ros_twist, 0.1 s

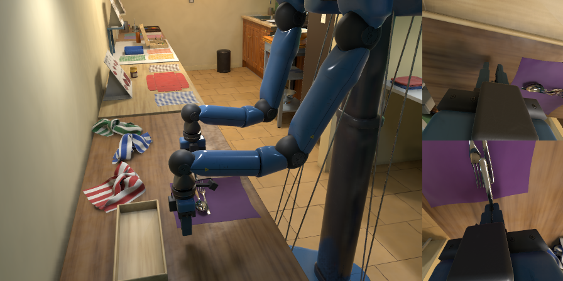R 476 -138 864, 0 -1 -100, 100 -1 0, 7. L 557 220 857, 0 0 -100, -1 -100 0, 18. Base. Camera 647 1065 1540, -18 -89 -42, -98 21 -2

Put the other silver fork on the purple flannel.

right_twist: {linear: {x: -0.027, y: 0.200, z: -0.012}, angular: {x: 0.02, y: 0.04, z: 0.05}}
right_gripper: {position: 0.004}
left_twist: {linear: {x: 0.000, y: 0.000, z: 0.000}, angular: {x: 0.00, y: 0.00, z: 0.00}}
left_gripper: {position: 0.018}
cmd_vel: {linear: {x: 0.000, y: 0.000}, angular: {z: 0.00}}
